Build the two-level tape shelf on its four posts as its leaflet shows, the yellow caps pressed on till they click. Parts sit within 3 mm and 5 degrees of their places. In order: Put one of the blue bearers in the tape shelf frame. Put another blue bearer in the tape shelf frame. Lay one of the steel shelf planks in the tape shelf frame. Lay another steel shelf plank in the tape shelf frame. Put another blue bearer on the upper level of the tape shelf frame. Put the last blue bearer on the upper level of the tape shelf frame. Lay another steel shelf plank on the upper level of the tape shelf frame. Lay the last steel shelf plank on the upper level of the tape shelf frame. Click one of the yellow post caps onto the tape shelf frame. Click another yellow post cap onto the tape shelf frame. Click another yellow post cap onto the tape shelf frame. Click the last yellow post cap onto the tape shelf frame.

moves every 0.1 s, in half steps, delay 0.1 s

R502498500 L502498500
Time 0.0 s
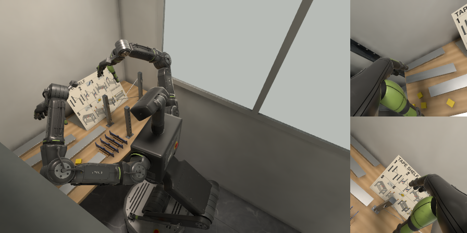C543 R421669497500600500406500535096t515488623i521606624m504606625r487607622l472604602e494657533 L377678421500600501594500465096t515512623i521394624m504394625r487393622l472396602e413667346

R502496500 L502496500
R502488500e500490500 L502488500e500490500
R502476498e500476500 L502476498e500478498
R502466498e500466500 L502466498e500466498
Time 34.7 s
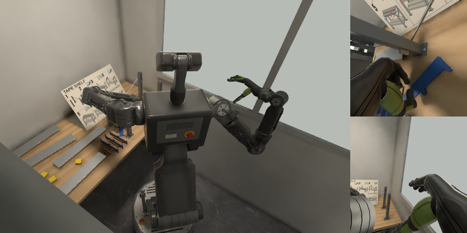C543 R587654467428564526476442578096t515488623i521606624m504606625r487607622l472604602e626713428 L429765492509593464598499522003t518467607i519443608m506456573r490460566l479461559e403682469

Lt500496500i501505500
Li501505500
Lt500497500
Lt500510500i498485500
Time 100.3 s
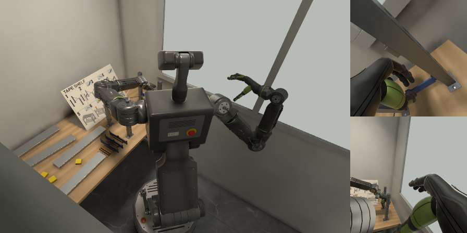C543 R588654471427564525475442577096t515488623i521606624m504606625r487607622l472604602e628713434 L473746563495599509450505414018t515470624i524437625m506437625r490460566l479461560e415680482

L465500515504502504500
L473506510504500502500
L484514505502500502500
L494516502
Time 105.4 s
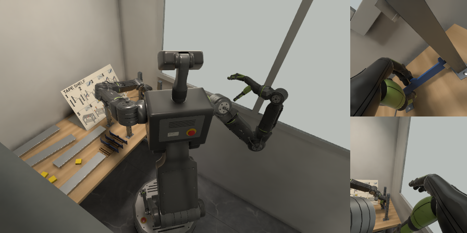C543 R588654471427564525475442577096t515488623i521606624m504606625r487607622l472604602e628713434 L466754566492599512449506414019t515469624i523435625m507435625r490459561l478460555e416683482

L498496498t500498500i500503500m500503500r500501505l500500504
L502486496t500495499i500501500m500501500r500500504l500500503
L505474492t500498500i500502500m500502500r500500503l501501503
L505460486t500497500l501500500
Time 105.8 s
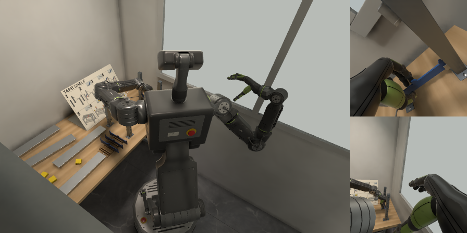C543 R588654471427564525475442577096t515488623i521606624m504606625r487607622l472604602e628713434 L467752566492599512449506414015t515467624i523437625m507437625r490460565l478461559e415682482

L504452476t500502500i500499500m500499500l501500500
L488458449498500498500t500496499i500502500m500502500
L468470423t500502500i500501500m500501500
L457480408496500496500e433480435
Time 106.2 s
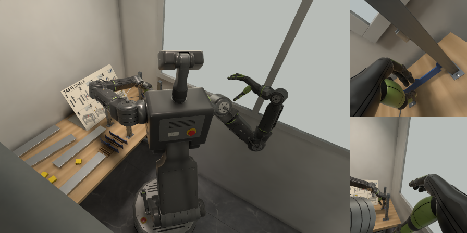C543 R589655471427564525475442577096t515488623i521606624m504606625r487607622l472604602e628713434 L466743558492599511449506414013t515466623i523438625m507438625r490460566l479461559e409678478

L453484402
L451486400494500498500t500501501
L451486402494500498500
L451484404496502498500
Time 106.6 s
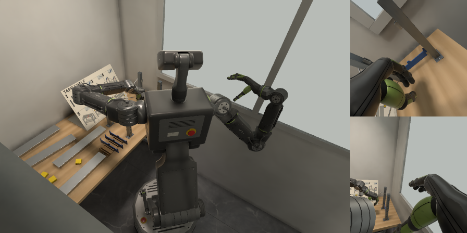C543 R588654471427564525475442577096t515488623i521606624m504606625r487607622l472604602e628713434 L456740537494599509450505414015t515468624i523439625m507438625r490460566l479461559e395675462

L449484404496502498500
L449486404496500498500
L447486404496500498500
L447492406494500498500
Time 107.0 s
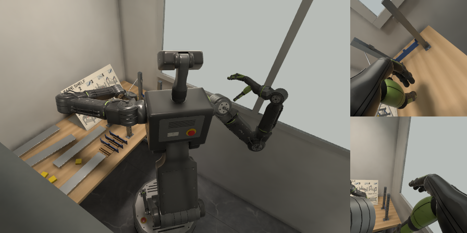C543 R588654471427564525475442577096t515488623i521606624m504606625r487607622l472604602e628713434 L445736516495600508449505414015t515468625i523439625m507438625r490460566l479461559e385671440

L447496406
L445504406496502498500
L445508406496502496500
L447514408496500498500
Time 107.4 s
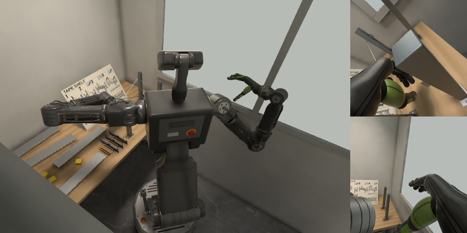C543 R588654471427564525475442577096t515488623i521606624m504606625r487607622l472604602e628713434 L433736495497600506449503414015t515468625i523439625m507438625r490460566l479461559e382666415

L449518408496500498500
L455522406496500498500e531478402
L461526407496500498500e537478413
L473532406496502498500e538478427
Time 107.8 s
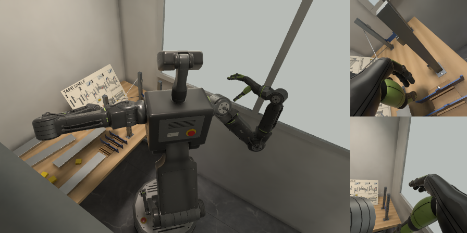C543 R588654470427564525475442577096t515488623i521606624m504606625r487607622l472604602e628713434 L422741474499600504449503414015t515468625i523439625m507438625r490460566l479461559e388660391

L481538406496502500500
L490542421496500500500
L495546439
L496542468
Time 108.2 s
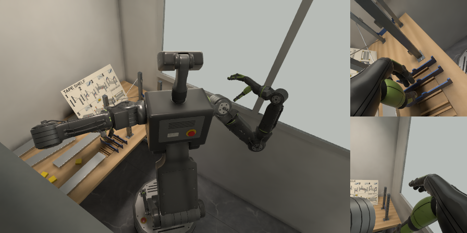C543 R588654470427564525475441577096t515488623i521606624m504606625r487607622l472604602e628713434 L418749455500600502449501414015t515468625i523439625m507438625r490460566l479461559e395656377

L499532490
L500516502
hold
hold
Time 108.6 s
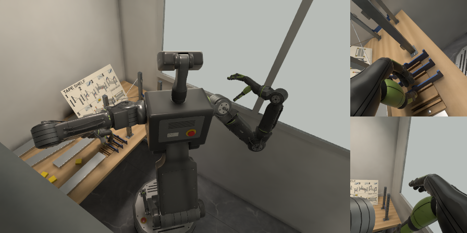C543 R588654471427564525475442577096t515488623i521606624m504606625r487607622l472604602e628713434 L418756452500600501449501414015t515468625i523439625m507438625r490460566l479461559e394657378

hold
hold
hold
L502500506
hold
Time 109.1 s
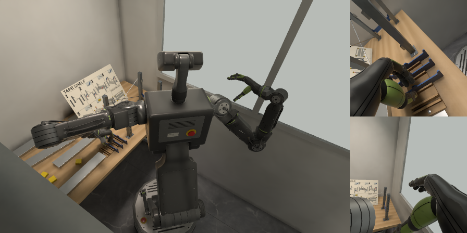C543 R588654470427564525475441577096t515488623i521606624m504606625r487607622l472604602e628713434 L418755452500600501449501414015t515468625i523439625m507438625r490460566l479461559e394657378

L500500504
hold
hold
hold
L500502502
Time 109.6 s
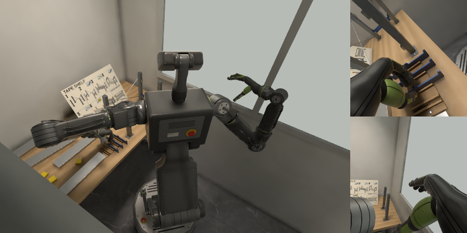C543 R588654470427564525475441577096t515488623i521606624m504606625r487607622l472604602e628713434 L418756452500600501449501414015t515468625i523439625m507438625r490460566l479461559e394657379

L502508502498500498500
L502510502
L500510502
L500510502
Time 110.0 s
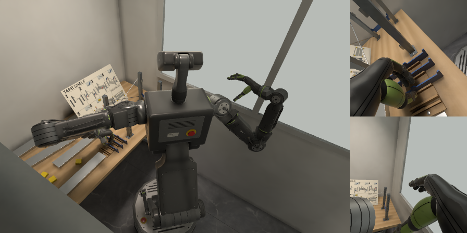C543 R588654470427564525475442577096t515488623i521606624m504606625r487607622l472604602e628713434 L418757452501600501449501414015t515468625i523439625m507438625r490460566l479461559e393657380

L500510502
L500510502
L500510502
L500510502
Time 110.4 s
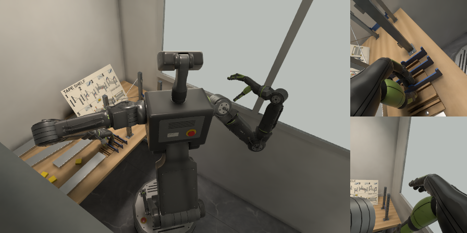C543 R588654470427564525475442577096t515488623i521606624m504606625r487607622l472604602e628713434 L418760452501600501449501414015t515468625i523439625m507438625r490460566l479461559e392658382

L500510502
L500510502
L500506500
hold
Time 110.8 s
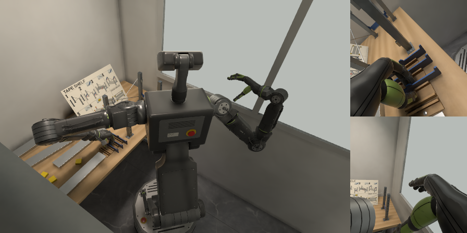C543 R588654470427564525475442577096t515488623i521606624m504606625r487607622l472604602e628713434 L418762452501600501449501414015t515468625i523439625m507438625r490460566l479461559e391659383

hold
Lt500497500i500501501m500502501
Lt500494500i500504501m500504501
Li500505500m500505500
Lt500494500i500507500m500506500
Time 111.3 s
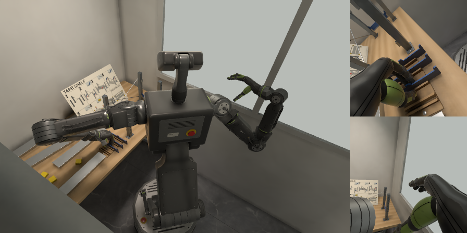C543 R588654470427564525475442577096t515488623i521606624m504606625r487607622l472604602e628713434 L418762452501600501449501414007t515464625i524442626m507442626r490460566l479461559e391659383

Lt500495500i500507500m500506500
Lt500495500i500506500m500506500
L500500502t500496498i499503498m500502498
Lt501491496i499505497m499504497r500500498l500500498
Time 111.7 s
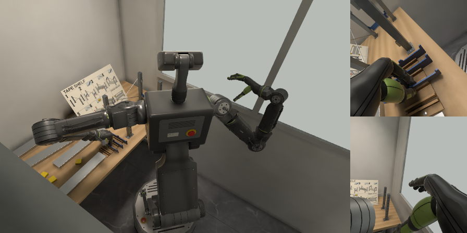C543 R588654470427564525475442577096t515488623i521606624m504606625r487607622l472604602e628713434 L418762453501600501449501414000t515461625i524446627m507446626r490460566l479461559e391659383

Lt502485494i498507496m499506496r500500497
L500492502l500500497
L500482502i498508497r500500497
L500466502m499507496r500500497l501499498
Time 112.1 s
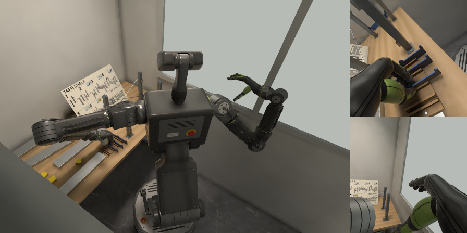C543 R588654470427564525475442577096t515488623i521606624m504606625r487607622l472604602e628713434 L418761452501600501449501414000t515459624i524446626m506445625r490460563l479461556e392659382

L500452502t501487495l501499498
L500454502r500500497l501499498e521486467
L500466502e516492477
L500482504m500507497r500499497l500500498e509498487
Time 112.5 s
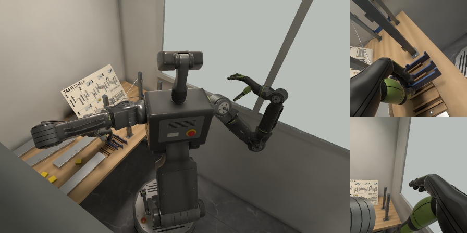C543 R588654470427564525475441577096t515488623i521606624m504606625r487607622l472604602e628713434 L418752452501600501449501414000t515459624i524446626m506446625r490460560l479460554e395656377

hold
L500498502r500499498l500500498
hold
hold
L500494506500502502500r499499499l500499499
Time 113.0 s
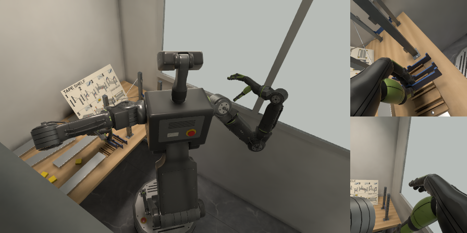C543 R588654470427564525475442577096t515488623i521606624m504606625r487607622l472604602e628713434 L418751452501600501449501414000t515459624i524446626m506445625r490459557l479460552e396656375

L499488512
L498482530500508500500
L496478552500514498500
L496478574500520498500
